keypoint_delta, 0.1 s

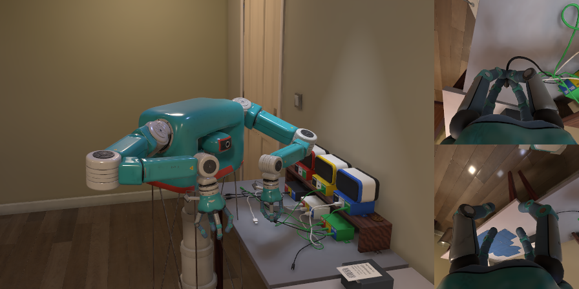R -9 601 1152, 14 99 -7, 96 -12 27, 55, tips 0 -34 123, 34 0 123, 0 34 123, -34 0 123. L 201 702 1451, 4 100 -3, 11 2 99, 5, tips 0 7 120, 6 0 121, 0 -11 123, -12 0 123. Base. Camera 816, 0 27 96, 100 1 0

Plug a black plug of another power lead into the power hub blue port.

R500500500t500499500i500500500m500500500r500500500 L494500525500499499512500508t500479484i469500471m500536468r537500468 B500500500
